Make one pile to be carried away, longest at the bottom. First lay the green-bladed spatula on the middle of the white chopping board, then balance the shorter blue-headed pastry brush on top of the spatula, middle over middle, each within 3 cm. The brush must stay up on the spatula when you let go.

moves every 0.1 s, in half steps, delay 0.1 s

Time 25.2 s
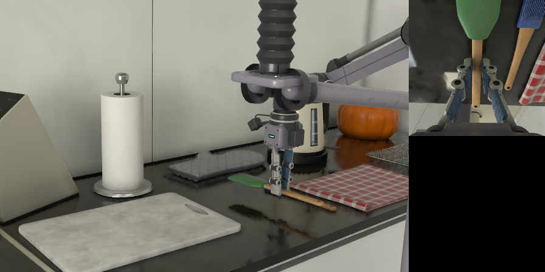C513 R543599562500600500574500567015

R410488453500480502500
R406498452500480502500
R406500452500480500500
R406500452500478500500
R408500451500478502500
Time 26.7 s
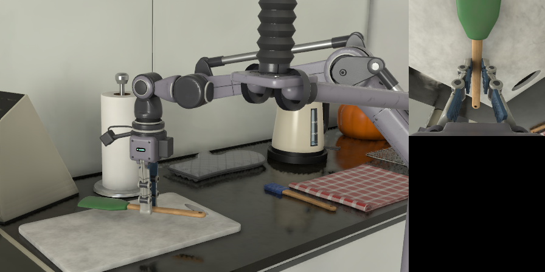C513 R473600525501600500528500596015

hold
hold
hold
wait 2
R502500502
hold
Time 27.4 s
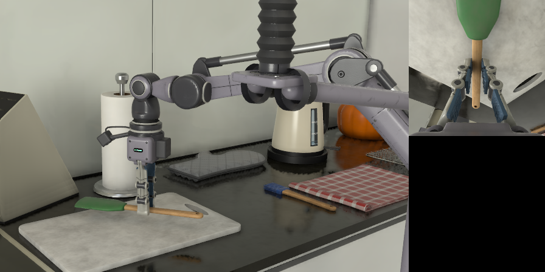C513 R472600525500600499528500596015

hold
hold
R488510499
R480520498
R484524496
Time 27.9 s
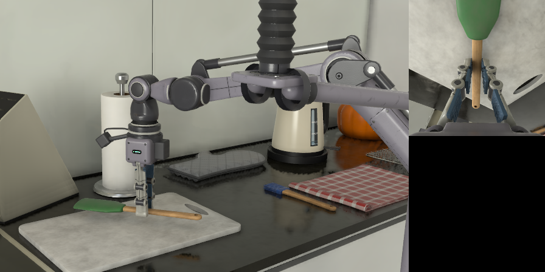C513 R471601525500600499528501596015

R492524499
R496520500
R498516500
hold
hold
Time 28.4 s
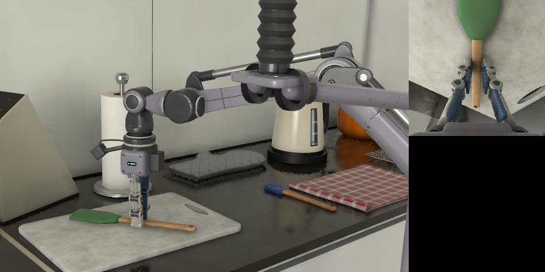C513 R469607525500600499528500596015

hold
hold
R500500500502500500519
hold
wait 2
R500496500
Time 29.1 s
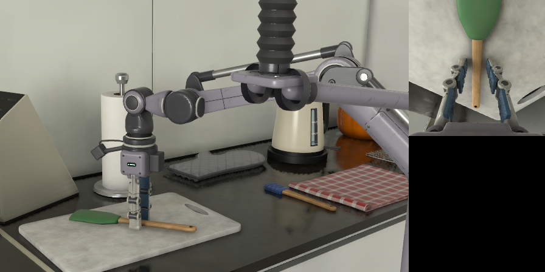C513 R469607525500600500528500596034

R506474503
R515450508
R546452523500506500500
R579468536500514500500
R598484544500518500500
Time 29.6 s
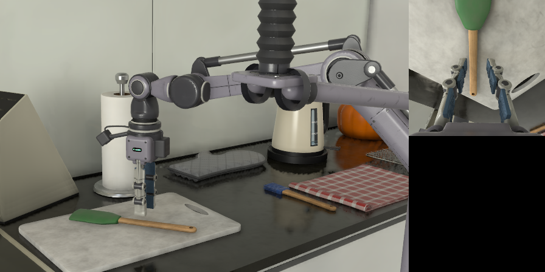C513 R474599527500600500530500595035

R602494546498518500500
R602500546498518500500
R600500546500518500500
R600500546502518498500
R602500546500518498500
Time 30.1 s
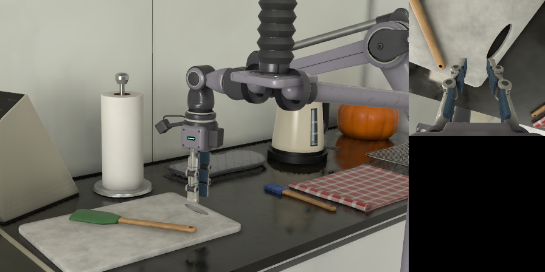C513 R501597539499600500546501589035

R600500544500516498500
R600500546500516498500
R600500546500518500500
R600500546500518500500
R600500546500518498500
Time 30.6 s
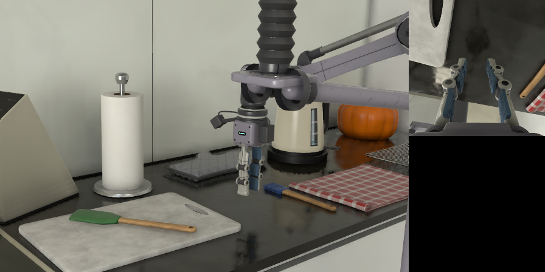C513 R529597552499600500560501580035

R602502546500518498500
R602502546500518498500
R598500544500516498500
R590500541500516500500
R577500536502514500500
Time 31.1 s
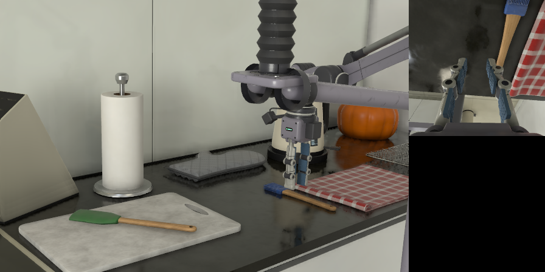C513 R559597565500600499573501568035

R544500521
R514500505500502498500
hold
hold
hold
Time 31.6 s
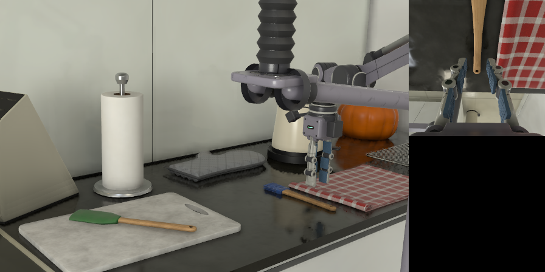C513 R567597569500600500577500564035

hold
R498500500
hold
R498500500
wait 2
R491518513
R481536528
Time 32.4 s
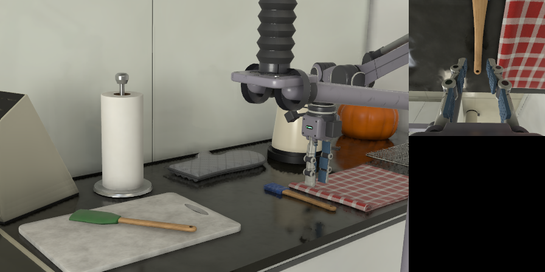C513 R567597569500600500577500564035

R479544528
R484544520
R491538513
R495528508
R498516502
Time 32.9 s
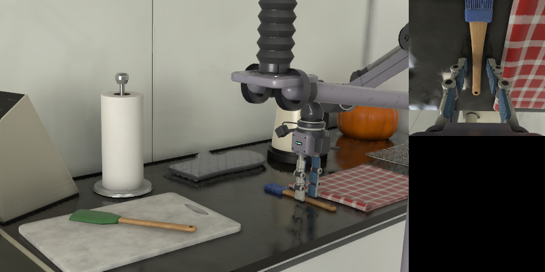C513 R563609575500600500577500564035

hold
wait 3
R502500500
hold
hold
hold
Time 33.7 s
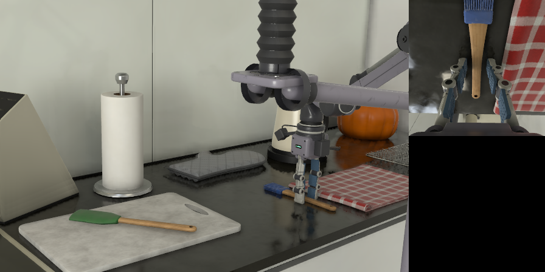C513 R563609575500600500577500564035

R500500500500500500466
hold
hold
hold
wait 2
R500486500
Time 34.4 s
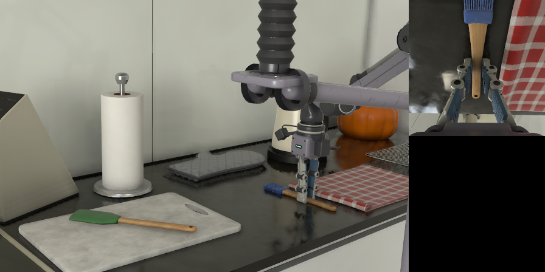C513 R563609575500600500577500564016

R498460498
R483440490500498500500
R456432479500490500500
R429444467500484500500
R412470457500484500500
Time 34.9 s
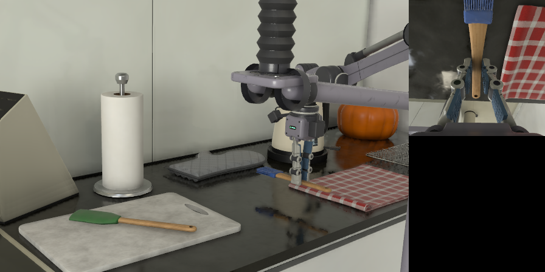C513 R554595571500600500572500569016

R400490454500482500500
R398500452500482500500
R400502452500482502500
R400500452500482502500
R398500452500482502500
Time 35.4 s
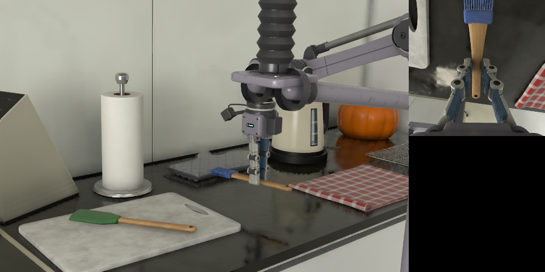C513 R529594559501600500561500579016

R398500452500482502500
R400500452500482502500
R400500454500482500500
R400502454500482500500
R400504452500482502500
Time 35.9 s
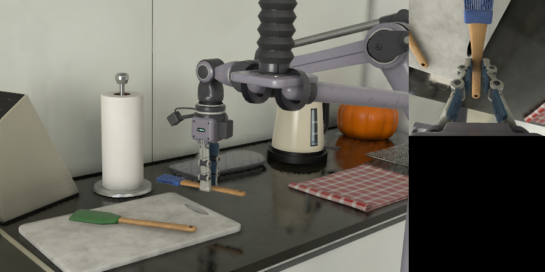C513 R501594546501600500546499589016

R400506452500482502500
R400506452500482502500
R408506457500484500500
R419506462500486500500
R444504474500490502500
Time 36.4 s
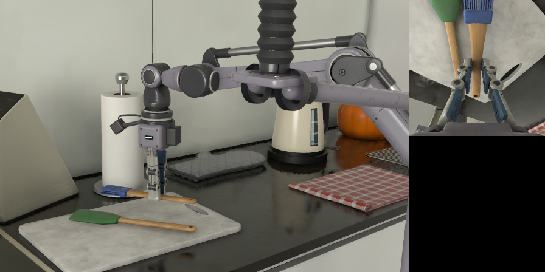C513 R475596534501600500532499595016

R475502487
hold
hold
hold
hold
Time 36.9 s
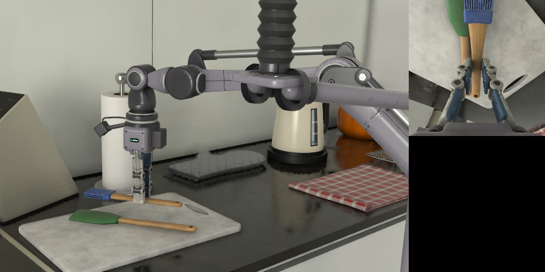C513 R470596531500600500529500596016

hold
R500500502
hold
R502498502
hold
R500500500
R498502498
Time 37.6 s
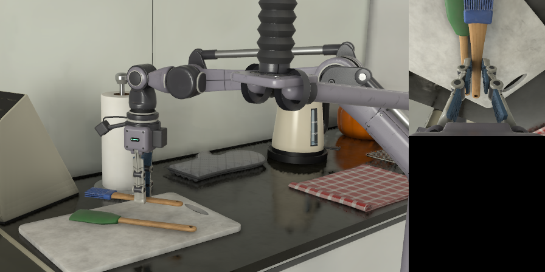C513 R470596532500600500529500596016

R493508485
R491516471
R491524471
R492528481
R497524492
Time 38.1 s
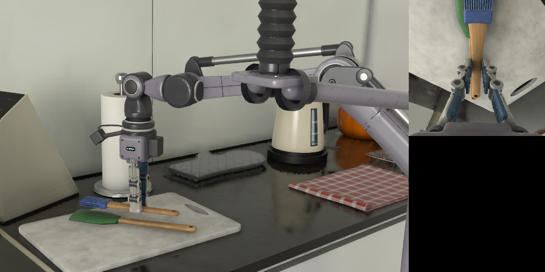C513 R468600527500600500529500596016

R498518496
R500510498
R500504500
hold
hold
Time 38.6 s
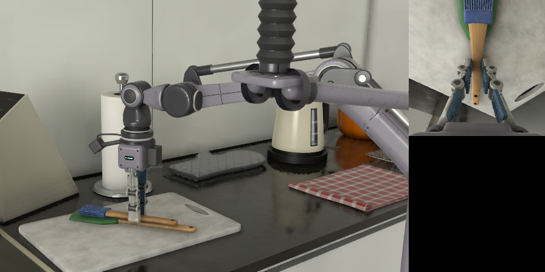C513 R468604526500600500529500596016

R500500500500500500537
hold
hold
hold
hold
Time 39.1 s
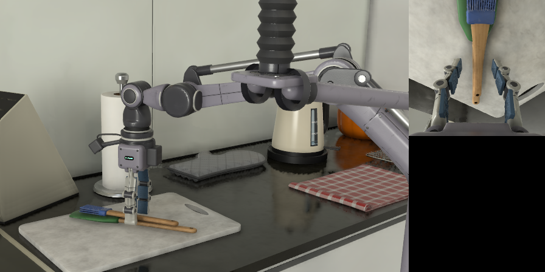C513 R468604526500600500529500596053

hold
R500488500
R500470500
R508450499
R521434494
R537428490
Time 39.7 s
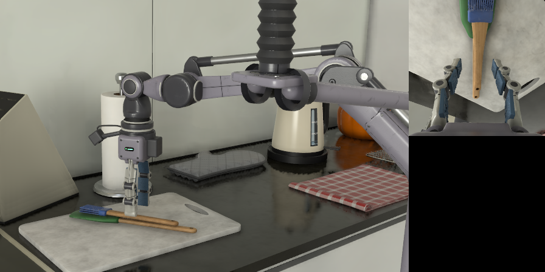C513 R469597526500600500529500596053

R554432485
R562442482
R560452482
R543468488
R519486494
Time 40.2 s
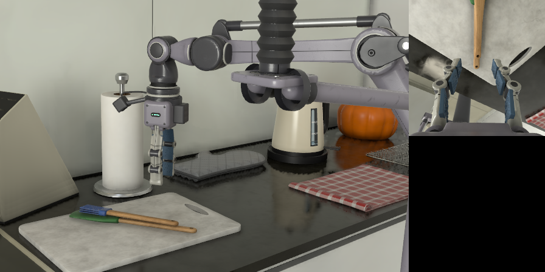C513 R482580522500600500529500596053

R504496498
hold
hold
hold
hold
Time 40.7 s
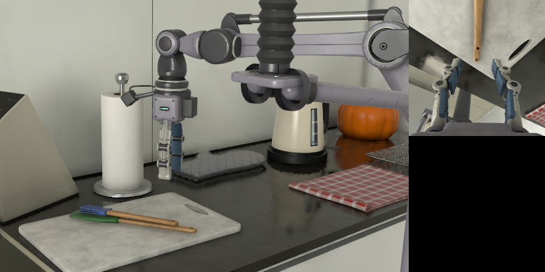C513 R485578521500600500529500596053

hold
hold
hold
hold
hold
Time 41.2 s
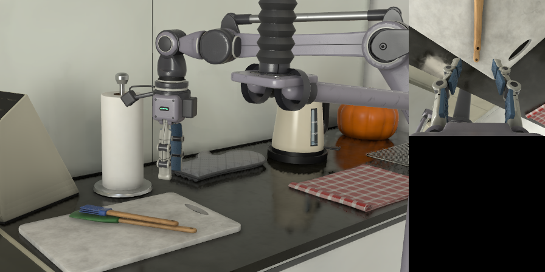C513 R485578521500600500529500596053

done
